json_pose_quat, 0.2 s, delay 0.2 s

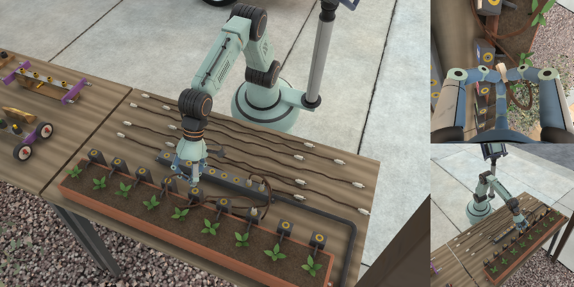R 597 -5 1011, 42 6 -90, 87 -32 38, 10, tips 0 -12 130, 13 8 133, -11 3 133. Base. Camera 1095 350 1908, -57 -30 -77, -43 90 -3
{"arm": {"position": [0.597, -0.005, 1.011], "rotation": [0.101, 0.790, 0.573, 0.194], "gripper": 0.010, "thumb": [0.000, -0.012, 0.130], "index": [0.013, 0.008, 0.133], "middle": [-0.011, 0.003, 0.133]}, "base": [0.000, 0.000, 0.000]}

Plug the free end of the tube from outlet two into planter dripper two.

{"arm": {"position": [0.598, -0.006, 1.002], "rotation": [0.102, 0.789, 0.574, 0.195], "gripper": 0.000, "thumb": [0.000, -0.009, 0.129], "index": [0.005, 0.003, 0.127], "middle": [-0.001, 0.001, 0.126]}}
